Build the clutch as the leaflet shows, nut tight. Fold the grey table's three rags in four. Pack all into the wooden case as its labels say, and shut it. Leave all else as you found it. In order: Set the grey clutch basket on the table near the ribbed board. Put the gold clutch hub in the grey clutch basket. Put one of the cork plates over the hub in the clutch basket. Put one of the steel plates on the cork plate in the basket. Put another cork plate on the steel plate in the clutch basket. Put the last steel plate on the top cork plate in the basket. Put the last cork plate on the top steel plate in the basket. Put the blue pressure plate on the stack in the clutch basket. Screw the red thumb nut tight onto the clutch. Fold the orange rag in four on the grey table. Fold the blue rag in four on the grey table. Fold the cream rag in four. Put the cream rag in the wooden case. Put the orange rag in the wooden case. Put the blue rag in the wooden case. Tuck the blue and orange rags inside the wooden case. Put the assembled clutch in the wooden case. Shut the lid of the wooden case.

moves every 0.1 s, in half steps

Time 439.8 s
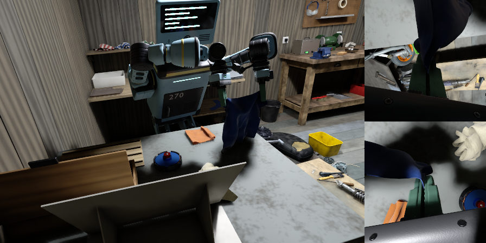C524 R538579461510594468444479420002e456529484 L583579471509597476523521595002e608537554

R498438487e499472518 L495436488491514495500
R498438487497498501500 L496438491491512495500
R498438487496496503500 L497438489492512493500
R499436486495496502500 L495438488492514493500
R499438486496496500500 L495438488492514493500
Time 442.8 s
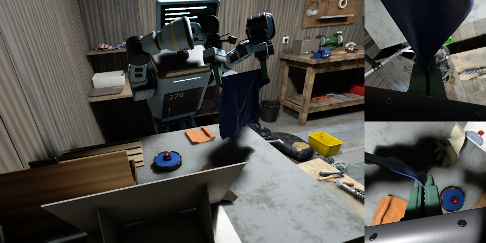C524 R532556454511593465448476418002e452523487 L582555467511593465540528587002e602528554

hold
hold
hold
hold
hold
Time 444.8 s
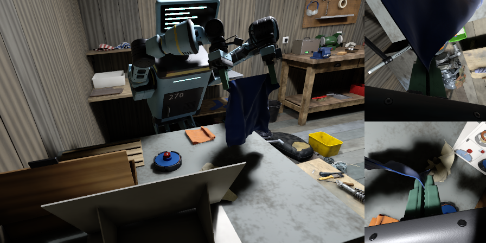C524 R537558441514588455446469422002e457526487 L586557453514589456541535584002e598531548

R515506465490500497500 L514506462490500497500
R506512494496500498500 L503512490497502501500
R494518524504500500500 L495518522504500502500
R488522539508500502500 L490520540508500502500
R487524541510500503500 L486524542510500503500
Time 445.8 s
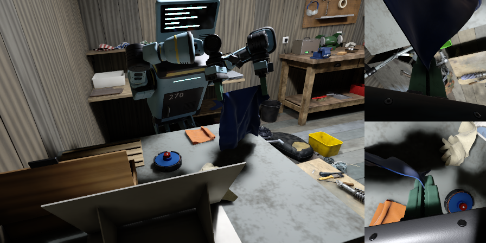C524 R533574456510594467448477418002e452529483 L582574467510594467540527588002e607534554

R485550549515500506500e488510493 L485550549516500504500
R486548547514500503500e489506494 L488548548516502504500
R484546546514500503500e487512491 L485548549515502506500
R484546546513500505500 L485546549513500505500
R485550549515500506500 L486548547514500503500
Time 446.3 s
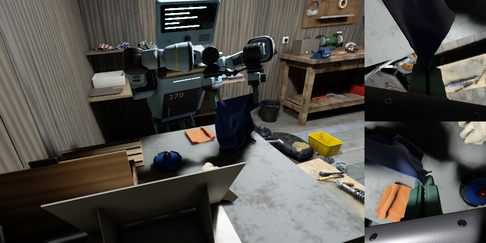C524 R529586467507597477448484416002e449532480 L578585479507597478539518590002e612539558

R485548549513500505500 L486548547514500503500
R486546547514500503500 L485548549516500504500
R484546546514500503500 L485546549515500506500
R485544544513500505500 L487544545513500505500e510508510
R492528527 L492528527e505500507
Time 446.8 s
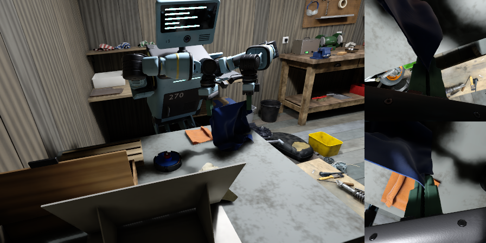C524 R525599481503600490449493414002e447538478 L574599492503600491539507592002e616543561

R497510510 L497508510e502502501
hold
R500500500503500499500 L500500500502500501500
hold
hold
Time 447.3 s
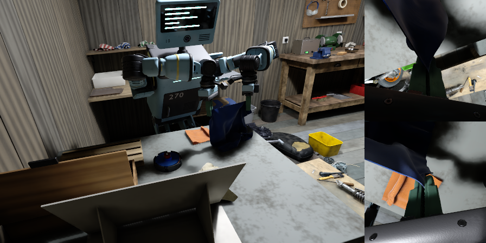C524 R525600481503600492449494414002e447538477 L574599493502600492539507592002e616543561

hold
hold
hold
hold
hold
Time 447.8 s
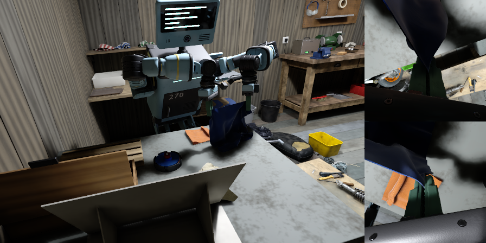C524 R525599481503600492449494414002e447538477 L574599493502600492539507592002e616543561

hold
hold
R501500498489500494500
R501502498479500489500
R500502500476502485500
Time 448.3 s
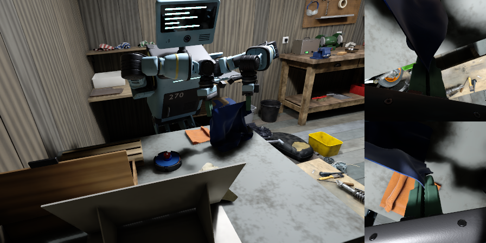C524 R525600481508598482448489415002e446537478 L574599493502600492539507592002e616543561

R501500498476502485500
R501500498475502484500
R501500498475502484500
R501498498476502485500e491480509
R501498498476500485500
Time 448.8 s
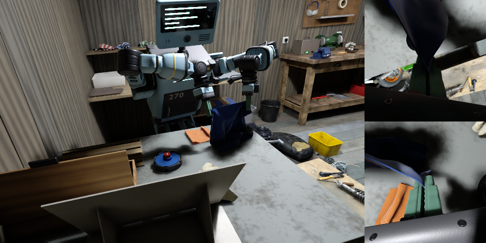C524 R525600481521589460444478420002e443533479 L574599493502600492539507592002e616543561

R500500500476500485500
R500500500478502486500
R498498499487502491500
R500498500495500497500
hold
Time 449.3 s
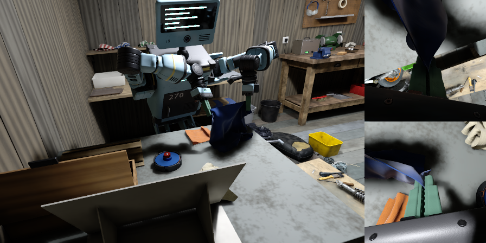C524 R525599481528581449442472424002e442531480 L574599493502600492539507592002e616543561

hold
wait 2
R500498496 L501496498498498499500
R503480481 L504480484491492495500
R508460468502500501500 L510462469484486491500
R510450460504500502500 L512454461480484491500
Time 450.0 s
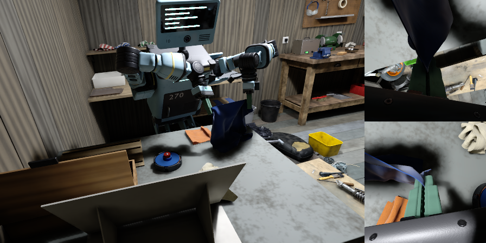C524 R526595477528582449442472424002e441531480 L575595490506599486534511593002e615541561

R511450458504500502500e487486507 L512454461478484490500
R512450461504500500500e492486507 L512454461478482490500
R512450461504500500500 L512452461478482490500
R510450460 L512452461479484493500
R511450458502500501500 L514452462477484492500
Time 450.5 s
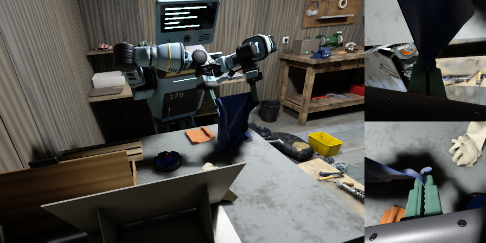C524 R529582466527584452442475422002e439528482 L578582479517593468521528594002e612535560

R513450459504500502500 L514452462478482490500
R512450461504500502500 L512452461478482490500e480474496
R510450460504500500500 L512452461478482490500e478474495
R511452458 L512456461480484491500e479480493
R516468450495502497500 L516470454481490494500
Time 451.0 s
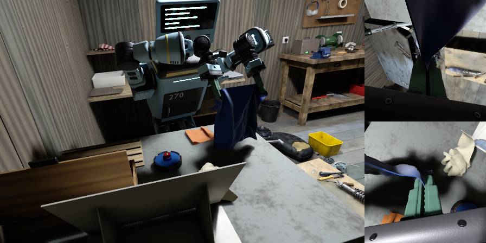C524 R532570456526586456442477422002e441527483 L581570470530584456510544589002e606529558

R519488440486502497500 L519488444481496494500
R522498435482502495500e517504498 L520496438481498492500
R522496435483502493500e516504500 L518498437483500493500
R519496435483502493500 L516496438483500493500
R518498437482502495500 L516498441483500493500
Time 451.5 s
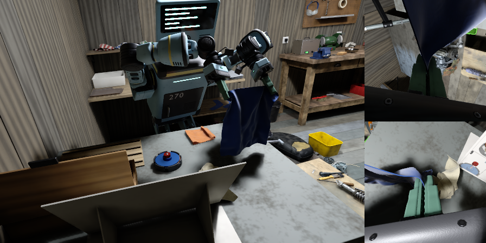C524 R538566438529578444440469426002e446529482 L587567453537574443510558581002e602532552

R519494435482504495500 L517496439481500494500
R519494435482504495500 L519496440481500494500
R521496436483502493500 L519496440483500493500
R519496435483502493500 L517496439483498493500
R519496435484502496500 L516496438481498492500
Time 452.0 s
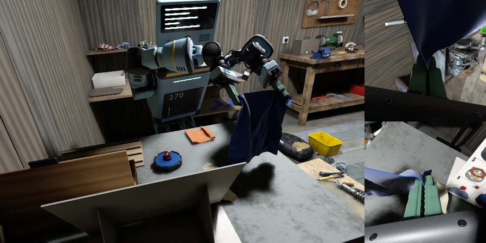C524 R543565421531567432436461433002e453533481 L592566437542562433513569571002e597536545

R519494440484502496500 L516496442483500493500
R513496464 L512496466489500496500
hold
R499498502498500499500 L499498502
R497502505 L497502505
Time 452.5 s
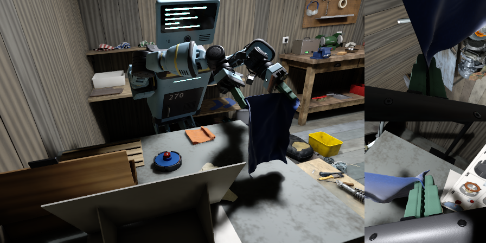C524 R545564413531561427435458437002e457536481 L594565429544554428515574566002e595539541

R490516522503500499500 L491516525504500500500
R484528541508500502500 L484528546506498501500e520484522
R478532552510498503500 L478532556507496499500
R478534556510498503500e469486499 L476534560509496500500
R478544549511498504500 L477544554512498502500
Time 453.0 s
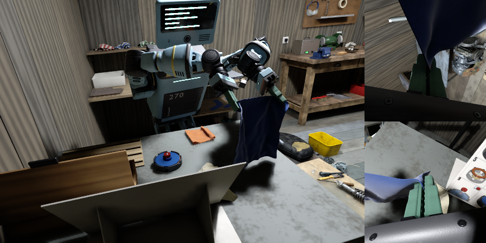C524 R542570422531565431436460434002e450534480 L590571439545557432514571569002e599536546

R480550546515498506500 L480550549516498504500
R481556544519498508500 L481554547518498505500
R481554544519498506500 L480554546518500505500
R481554544518498505500 L479552548519500506500
R479552543518498505500 L479552548519498506500
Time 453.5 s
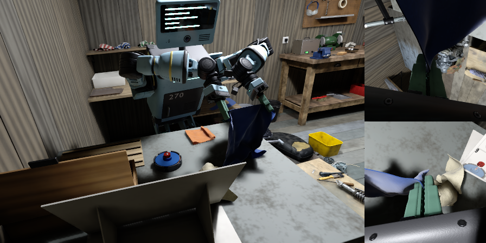C524 R536584434529576441439467428002e444536478 L585585452543568441511561578002e603538548

R479552543518498505500 L479552548518498505500
R481552544518496505500 L479554548518500505500
R481552544517496507500 L479552548518500505500
R480552546517498507500e489508496 L479552548518500505500
R478552545518498505500 L480552549519500503500
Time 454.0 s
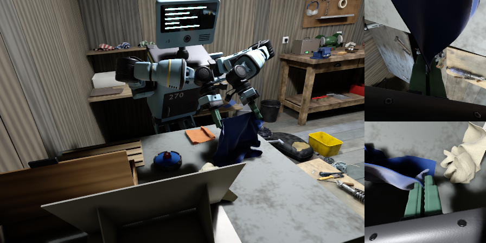C524 R531598446526585454442476422002e440540476 L579599464540579453508548587002e605541548

R479552543518498505500 L480552549519498503500e498508495
R482550538517498507500 L481548542518498505500e498508495
R484546534515498506500 L483544536517500507500
R485544533516498504500 L485544533515500506500
R482544533516498504500 L483544532516500504500
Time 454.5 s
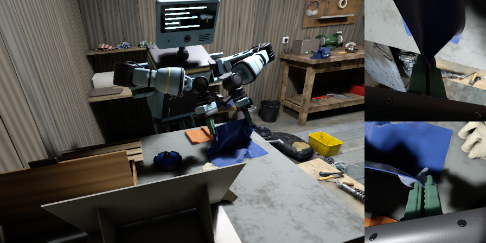C524 R526611457523592468445485418002e438545474 L574612476536587466506535594002e605544547

R483542532515498506500 L483542532516500504500
R483542532515498506500 L485542533516500504500
R485542531516498504500 L485544533516500504500
R485544531516498504500 L485544533515500506500
R483544532516496504500 L483544532515500506500
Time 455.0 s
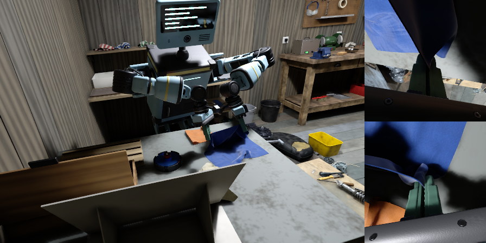C524 R521624466519597484447496415002e436551472 L569625485532592480505520598002e605550545

R483542532513496505500 L485542533516500504500
R485542533513498505500e499516497 L484542534516500504500e494514490
R485540531514498503500 L484538530513500505500
R489524519510498503500 L489524519
R496508507 L496508507504500502500
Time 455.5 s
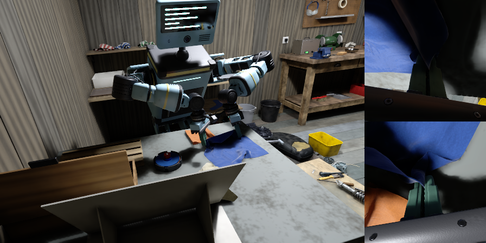C524 R517634474516599495449504414002e435557471 L565634492529595490504509600002e604554543

hold
L503500499
hold
L500500500500500500522
L500500500
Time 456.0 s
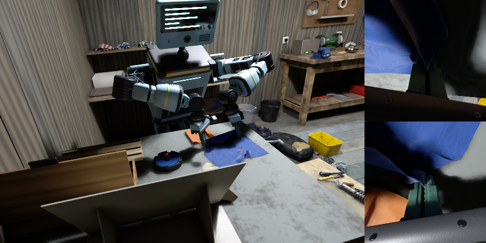C524 R517634474515599496449504414002e436557471 L565635493528596491504508600010e604554543

hold
hold
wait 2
L500500500500500500509
L504500505
L508498511
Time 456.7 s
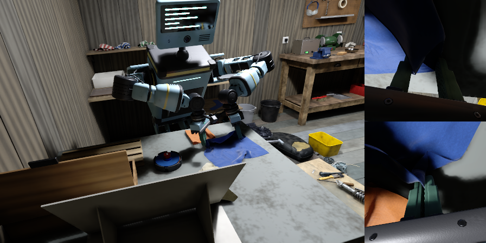C524 R517634474515599496449504414002e436557471 L565635493528596491504508600033e605554543

L511498513
L511498513
L511498513
L509494512
L507476508
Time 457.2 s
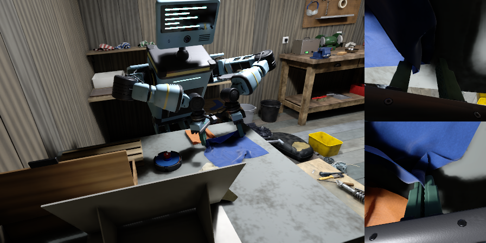C524 R517634474515599496449504414002e436557471 L568634496528595491505508600033e608553546

L504456502
L502446501
L501446498500498500522
L502450483501492507500
L503456470503484515500
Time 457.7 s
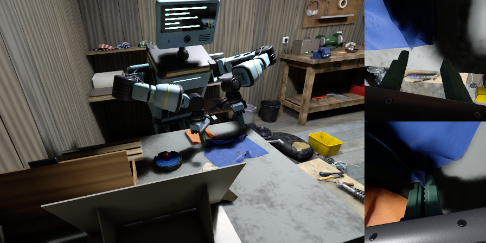C524 R517634474515599496449504414002e436557471 L569622496528596491503508600047e609547550

L503458461503480520500
L501458460503480520500
L501458460503480520500e490492492
L501458460503480520500
L501456460503480520500
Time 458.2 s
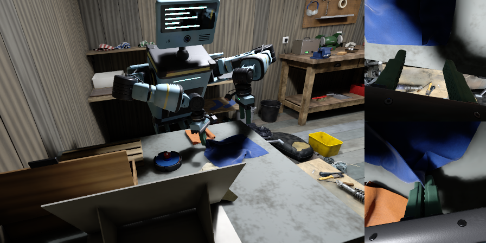C524 R517634474515599496449504414002e436556471 L570609485509600498482504598055e608546549

L501462464504482518500
L499476477502488513500
hold
L500500500
hold
